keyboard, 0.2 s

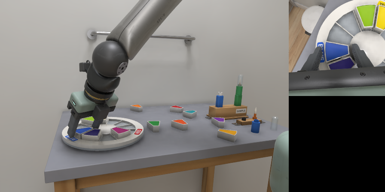R -160 193 516, -39 85 36, 67 0 74, 64. Camera 1009, 0 19 98, 100 -2 0

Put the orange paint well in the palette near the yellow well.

> d1 r11 w2
